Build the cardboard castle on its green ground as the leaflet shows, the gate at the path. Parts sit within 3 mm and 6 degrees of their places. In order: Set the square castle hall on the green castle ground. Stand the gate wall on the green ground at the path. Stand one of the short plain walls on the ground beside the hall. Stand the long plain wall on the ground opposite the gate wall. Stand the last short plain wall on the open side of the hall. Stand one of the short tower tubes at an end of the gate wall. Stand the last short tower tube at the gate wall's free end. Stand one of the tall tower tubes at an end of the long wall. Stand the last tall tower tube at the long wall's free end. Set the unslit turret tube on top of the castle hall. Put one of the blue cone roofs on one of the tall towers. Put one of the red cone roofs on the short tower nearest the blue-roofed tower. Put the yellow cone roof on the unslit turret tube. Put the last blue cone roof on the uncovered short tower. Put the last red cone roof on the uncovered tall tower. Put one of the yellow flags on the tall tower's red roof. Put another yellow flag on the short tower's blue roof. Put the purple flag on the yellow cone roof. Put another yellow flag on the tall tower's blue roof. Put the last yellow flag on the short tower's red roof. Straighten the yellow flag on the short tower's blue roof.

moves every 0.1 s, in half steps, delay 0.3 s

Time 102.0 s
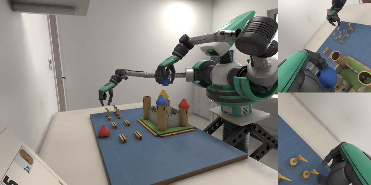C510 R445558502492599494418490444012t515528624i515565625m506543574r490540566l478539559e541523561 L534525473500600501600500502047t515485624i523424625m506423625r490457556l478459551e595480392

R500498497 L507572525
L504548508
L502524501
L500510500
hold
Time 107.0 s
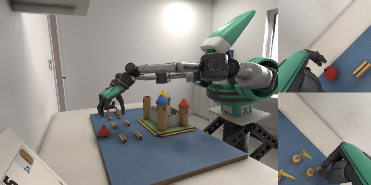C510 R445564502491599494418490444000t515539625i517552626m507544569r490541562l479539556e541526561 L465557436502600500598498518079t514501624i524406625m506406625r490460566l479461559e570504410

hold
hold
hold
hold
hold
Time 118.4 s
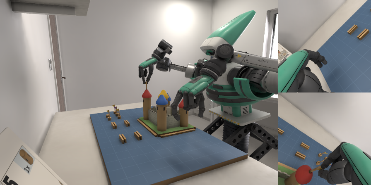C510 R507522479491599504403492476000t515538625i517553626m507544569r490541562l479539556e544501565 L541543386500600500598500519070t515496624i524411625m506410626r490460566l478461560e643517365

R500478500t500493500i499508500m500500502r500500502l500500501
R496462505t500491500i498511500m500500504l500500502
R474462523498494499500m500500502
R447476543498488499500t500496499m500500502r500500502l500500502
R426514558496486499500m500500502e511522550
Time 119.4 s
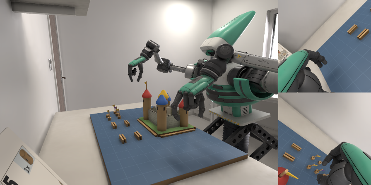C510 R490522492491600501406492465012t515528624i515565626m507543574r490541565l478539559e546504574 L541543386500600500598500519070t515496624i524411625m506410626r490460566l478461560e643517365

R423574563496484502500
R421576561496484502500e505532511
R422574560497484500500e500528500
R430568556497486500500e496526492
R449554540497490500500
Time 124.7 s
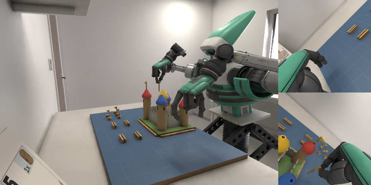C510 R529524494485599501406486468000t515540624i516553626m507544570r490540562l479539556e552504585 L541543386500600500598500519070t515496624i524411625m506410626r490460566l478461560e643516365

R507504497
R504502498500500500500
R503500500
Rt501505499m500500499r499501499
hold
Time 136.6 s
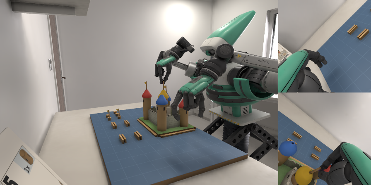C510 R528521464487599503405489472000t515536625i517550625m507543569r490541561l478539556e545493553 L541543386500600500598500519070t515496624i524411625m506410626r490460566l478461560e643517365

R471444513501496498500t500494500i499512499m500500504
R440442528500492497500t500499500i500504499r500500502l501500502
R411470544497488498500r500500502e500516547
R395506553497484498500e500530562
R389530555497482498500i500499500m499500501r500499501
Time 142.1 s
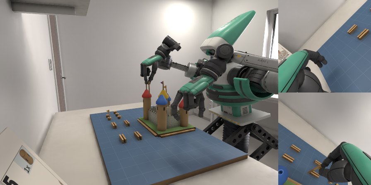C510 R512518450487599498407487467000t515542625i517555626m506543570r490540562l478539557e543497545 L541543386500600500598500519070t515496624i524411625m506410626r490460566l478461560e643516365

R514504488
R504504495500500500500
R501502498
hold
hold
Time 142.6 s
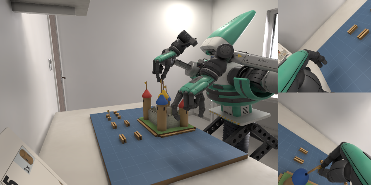C510 R524516440486599499405486473000t515542625i517555626m506543570r490540562l478539557e546492531 L541543386500600500598500519070t515496624i524411625m506410626r490460566l478461560e643516365

hold
R503504500502504501500
R506510499503506502500t501504499i501494498l501501499
R503512500
R502512501
R499514502
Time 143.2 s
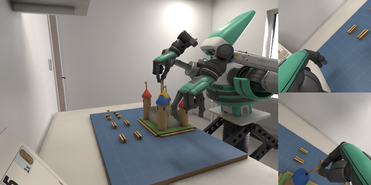C510 R524517440485599500405486473000t515542625i517555626m506543570r490540562l478539557e547492530 L541543386500600500598500519070t515496624i524411625m506410626r490460566l478461560e643516365

R499514502
R500514500
R502512501
R502508501
hold
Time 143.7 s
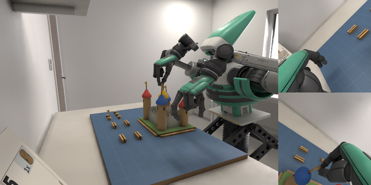C510 R524521440485599501404485474000t515541625i517554626m506543570r490541562l479540556e546493530 L541543386500600500598500519070t515496624i524411625m506410626r490460566l478461560e643516365

hold
R500498500t501504499i500497499
R500496500t500501500i500499500
Rt500499500i500501500
Rt500498500i500501500
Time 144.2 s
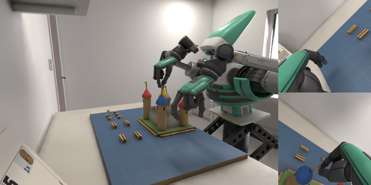C510 R524522440485599501404485475000t515541625i517554626m506543570r490541562l479540556e546494530 L541543386500600500598500519070t515496624i524411625m506410626r490460566l478461560e643516365

Rt500498500i500502500
R500494500t500497500i500502500
R500480500t500494500i499505500m500500501r500500501l500500501
R495466504t500489499i499510499m500500502r500500502l500500502
R472464522500496500500i499508499l500499502
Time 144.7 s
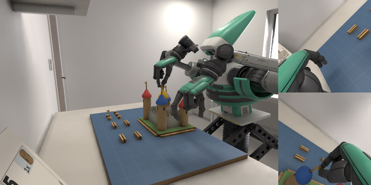C510 R524522440485599501404485474000t515540625i517556626m506543570r490541562l479540556e546494530 L541543386500600500598500519070t515496624i524411625m506410626r490460566l478461560e643516365

R443474541498492499500m500500502r500500502l500499503
R421502554500490497500m500500502r500500502l500500501e484516563
R408528562500488497500m500500502l500500501e481528568
R404538564500488497500i499500500l500500501e484536570
R407540564498488499500m500500501r500500501e488540568
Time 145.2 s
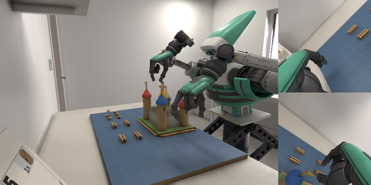C510 R518515444485599500405486472010t515529624i516565625m506543572r490540564l479539558e545493534 L541543386500600500598500519070t515496624i524411625m506410626r490460566l478461560e643516365

R408538562498486499500e492536559
R407538564498486499500
R407540564498488496500
R407540564498488496500
R408542562498488499500
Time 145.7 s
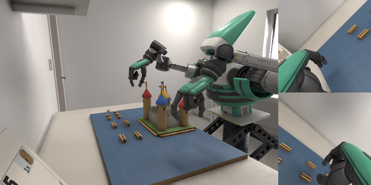C510 R493524461487599498409488461011t515528624i515566625m506543574r490540566l478539560e542502552 L541543386500600500598500519070t515496624i524411625m506410626r490460566l478461560e643516365

R411546562497488500500
R414552561498488499500
R417562556498488499500
R430572546498490499500
R446576537499492502500e498530496
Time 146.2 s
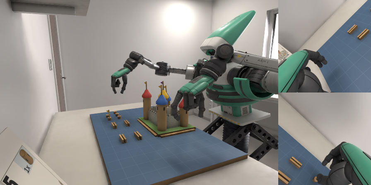C510 R468536478490599496414489451012t515528624i515566625m506543574r490540566l478539560e541512560 L541543386500600500598500519070t515496624i524411625m506410626r490460566l478461560e643516365

R469564522
R487546511
R499522502500500500500
R500506500
hold
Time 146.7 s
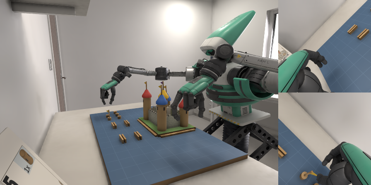C510 R451554489491599494418490444012t515528624i515566625m506543574r490540566l478539560e540520558 L541543386500600500598500519070t515496624i524411625m506410626r490460566l478461560e643517365

hold
R501514498t500503500i500498500
R500528497t500505500i500496500
R498534499t500505500
R498528499t500505500i500496500
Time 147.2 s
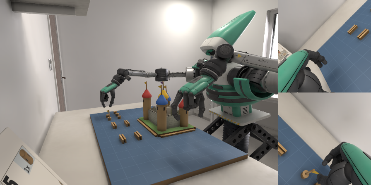C510 R450557489491599494418490444012t515528624i515566625m506543574r490540566l478539560e540522558 L541543386500600500598500519070t515496624i524411625m506410626r490460566l478461560e643517365

R500518500t500504500i501496500
Rt500504500i501496500
Rt500504500i501495500
Rt500504500i500496500
Rt500504500i500496500
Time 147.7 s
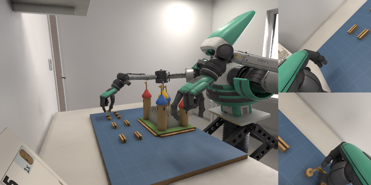C510 R450565489491599494418490444003t515535624i516561625m506543574r490540566l478539560e540525558 L541543386500600500598500519070t515496624i524411625m506410626r490460566l478461560e643517365

Rt500505500i500495500
hold
Rt500503499i500498499
Rt500503498i500497498m500500498r500500498l501500498
Rt500506498i501495498m500500497r500500497
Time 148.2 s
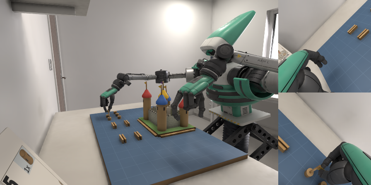C510 R450564489491599494418490444000t515540625i516555626m506543574r490540566l478539560e540525558 L541543386500600500598500519070t515496624i524411625m506410626r490460566l478461560e643517365

Rm500500497l501500497
Rm500500497r500500497
R502496501
R502480501
R503458500
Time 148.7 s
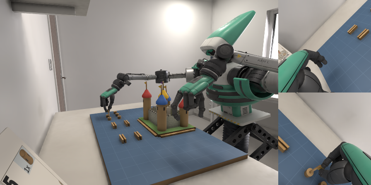C510 R450564489491599494418490444000t515541624i516554626m506543572r490540564l479539558e540525558 L541543386500600500598500519070t515496624i524411625m506410626r490460566l478461560e643517365

R511430495
R524410490500502500500e501458508
R547402482500504500500e504452518
R570406474500506500500e507456525
R587414469502508501500e510460527
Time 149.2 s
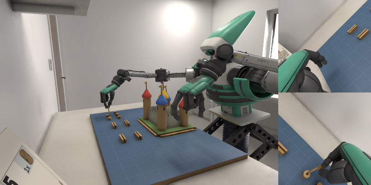C510 R451556489491599494418490444000t515541624i516554626m506544570r490540562l479539556e540522558 L541543386500600500598500519070t515496624i524411625m506410626r490460566l478461560e643517365

R596424466502510501500
R601434462502510501500
R605442460502508501500
R609446458500508500500
R612450458500510500500e505460486
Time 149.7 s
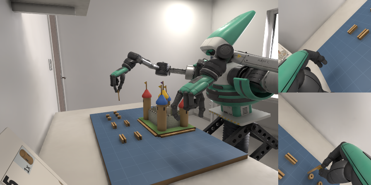C510 R470532482489599495415488449000t515541624i516554626m506544570r490540562l479539556e542510564 L541543386500600500598500519070t515496624i524411625m506410626r490460566l478461560e643517365

R612454458503510500500e507452480
R612456458503510500500t501504499l500501499
R615456457502510501500
R616462456502510501500
R616470456500510500500
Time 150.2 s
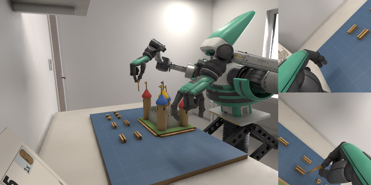C510 R499518471487599496411487457000t515541624i516554626m506544570r490540562l479539556e544500563 L541543386500600500598500519070t515496624i524411625m506410626r490460566l478461560e643517365

R617478454500510500500e512458439
R619492455502510501500e521448441
R615510457502510501500e532438442
R595544465502508501500e533446455
R569570476500506500500e518476461
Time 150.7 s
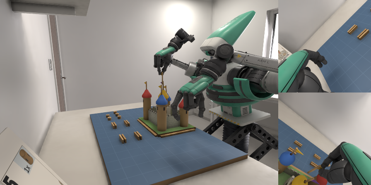C510 R530509459486599498407486466000t515541625i516554626m506544570r490540562l479540555e546489550 L541543386500600500598500519070t515496624i524411625m506410626r490460566l478461560e643517365

R537566487e502502474
R511548495e494512488
R501526498e496508495
R502512501
hold
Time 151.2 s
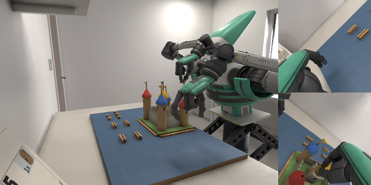C510 R553521451484599499405485472000t515541625i516554626m506544570r490540562l479540555e552480538 L541543386500600500598500519070t515496624i524411625m506410626r490460566l478461560e643516365

hold
hold
R498506499504504498500
R500510497507504497500
R501512498
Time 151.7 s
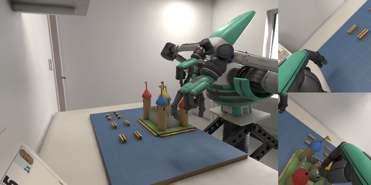C510 R553525451485599499405485472000t515541625i516554626m506544570r490540562l479540555e551481538 L541543386500600500598500519070t515496624i524411625m506410626r490460566l478461560e643517365

R500514500
R499514502500502500500
R500514503
R502514501
R500512500
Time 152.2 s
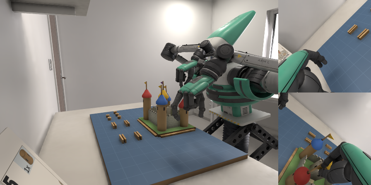C510 R553528451486599502404487473000t515541625i516554626m506544570r490540562l479540555e551482536 L541543386500600500598500519070t515496624i524411625m506410626r490460566l478461560e643517365

R500508500
hold
hold
hold
R500498500t501503499i500498499
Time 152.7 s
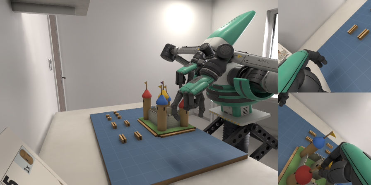C510 R553531451486599503404487474000t515541625i516554626m506544570r490540562l479540555e550483536 L541543386500600500598500519070t515496624i524411625m506410626r490460566l478461560e643517365

R500496500t500501500i500499500
Rt500499500i500501500
Rt500498500i500501500
Rt500497500i500502500
R502496501t500497500i500503500
R502482501t500491500i499508500m500500502r500500502l500500501
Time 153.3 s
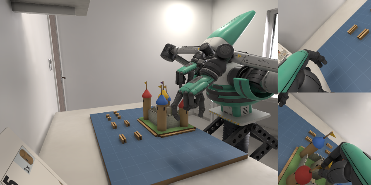C510 R553531451486599503404487474000t515541625i516555626m506544570r490540562l479540555e550483536 L541543386500600500598500519070t515496624i524411625m506410626r490460566l478461560e643517365

R498464503t500487500i499513500l500500502e511480508
R488442516498504499500t500483500i499517500m500500502e523460526
R477428532500508497500t500482500i499518500m500500502r500500502l500500502e523460544
R457436556498514496500t500481500i500518500m500500502r500500502e509482559
R443454575495520494500t500483500i500516500m500500502r500500502e499502573
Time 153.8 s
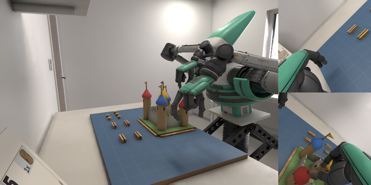C510 R552527451486599503404487474006t515532625i516562626m506544571r490540563l479540556e551481536 L541543386500600500598500519070t515496624i524411625m506410626r490460566l478461560e643517365

R432470587496524492500l500499501e496512581
R430480590497524493500t500494499e498516578
R433484590497524493500e500520574
R434488588497524493500e505520568
R437496583497524493500
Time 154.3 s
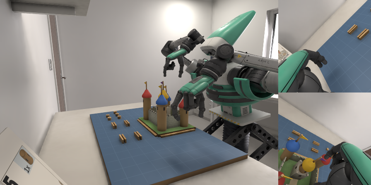C510 R540512467491600501401491488045t515506625i515588626m506543574r490540566l478540559e553477553 L541543386500600500598500519070t515496624i524411625m506410626r490460566l478461560e643517365

R443502575499522494500
R460512552501514496500 L500498500
R480520528500508497500
R493514510
hold
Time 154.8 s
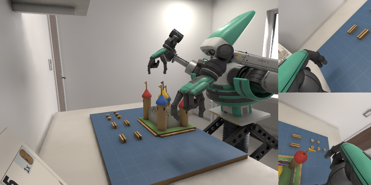C510 R523510490498600499401498510048t515504624i515590626m506543574r490540566l478539559e554483571 L541543386500600500598500519070t515496624i524411625m506410626r490460566l478461560e643517365

R501500498
hold
hold
hold
R510500500500492503500t500507500i500496499
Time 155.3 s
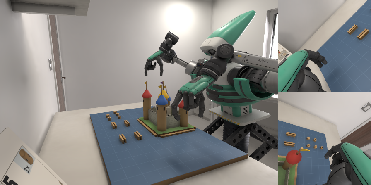C510 R520513494499600499401499514048t515504624i515590626m506543574r490540566l478539559e554485573 L541543386500600500598500519070t515496624i524411625m506410626r490460566l478461560e643517365

R521504498500484503500t500513500i500491499
R537516497498472506500t500513500i500489499
R551528495497460508500t500512500i500487500
R555536495499456509500t500509500i500488500e513524544
R552536496500458507500t500508500i500489500e515520541
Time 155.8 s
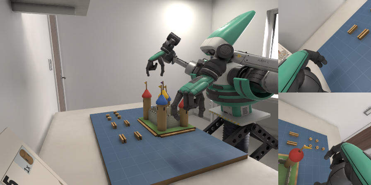C510 R523514493497600499400497506036t515512624i515583625m506543574r490540566l478539559e554486575 L541543386500600500598500519070t515496624i524411625m506410626r490460566l478461560e643517365

R538530495501470506500t500508500i500494500
R522522496500482503500t500502500
R508512499t500503500i500497500
R503504500500498500500t500501500i500499500
Rt500502500i500497500m500500498r500500498l501500499
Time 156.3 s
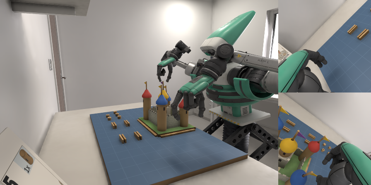C510 R535523492490599497404490472015t515526624i515568625m506543574r490540566l478539559e557491585 L541543386500600500598500519070t515496624i524411625m506410626r490460566l478461560e643517365

Rt500499500i499500500m500500501r500500501l501500501
R500500500t500503499i500497499m500500499r500500499l501500500
R500512500t500504500i500497500m500500501r500500501l500500501
R500526500498500499500
R499532502i500498501
R499530502t500503500i500496500
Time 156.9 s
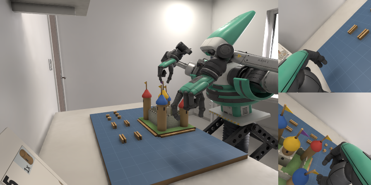C510 R536524491490599497405490470012t515528624i515566625m506543573r490540565l479539559e557492585 L541543386500600500598500519070t515496624i524411625m506410626r490460566l478461560e643517365

R502516501t500504500i500496500
R503506500t500504500i501495500
Rt500504500i501495500
Rt500504500i501495500
Rt500504500i500495500
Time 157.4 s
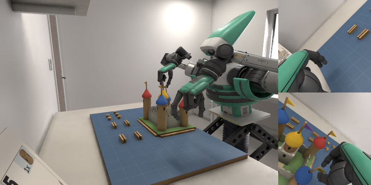C510 R536531492491599496405490470004t515533624i516561625m506543574r490540566l479539560e557495586 L541543386500600500598500519070t515496624i524411625m506410626r490460566l478461560e643517365

Rt500504500i500495500
Rt499504500i500495500
Rt499504500
Rt500502499i501497499
Rt501503498i501496498m500500498r500500498l500500498
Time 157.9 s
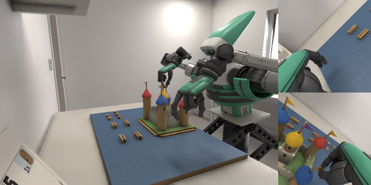C510 R536531492491599496405490470000t515539624i516554626m506543574r490540566l479539560e556495586 L541543386500600500598500519070t515496624i524411625m506410626r490460566l478461560e643517365

Rt501505498i501494498m500500497r500500497
Rl500500497
Rm500500498r500501498
hold
R500498500
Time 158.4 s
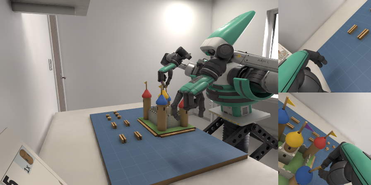C510 R536531492491599496405490470000t515540624i517553626m506543572r490540564l479539558e556495586 L541543386500600500598500519070t515496624i524411625m506410626r490460566l478461560e643517365

R500496500502500501500
R501492498505500504500
R502494497508502506500
R504496495510502507500
R506496495510502507500
R506496495510502507500
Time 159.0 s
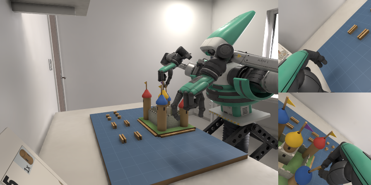C510 R536530492490599497405489470000t515540624i517552626m506543570r490541562l479539556e556494585 L541543386500600500598500519070t515496624i524411625m506410626r490460566l478461560e643517365

R502502497506500505500
R500508500
hold
hold
hold
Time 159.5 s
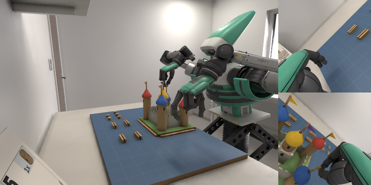C510 R537530490484599506405486471000t515540624i517552626m506543570r490541562l479539556e554491580 L541543386500600500598500519070t515496624i524411625m506410626r490460566l478461560e643517365

R501500498
Rt501504499i501496499m500500499r500500499
R500498500t500501500i500499500
Rt500499500i500501500m500500501r500500501
Rt500499500m500500501r500500501
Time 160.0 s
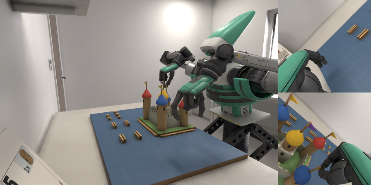C510 R537531491484599506405486470000t515540624i517552626m506543570r490541562l479539556e554491580 L541543386500600500598500519070t515496624i524411625m506410626r490460566l478461560e643517365

Rt500498500i500502500
R500498500t500498499i499505500
R500494500t500495499i498511500l500500501
R502480501t500488499i498519498m500500502r500500502l500500502
R496466505t500484500i498522499m500500503e509488504
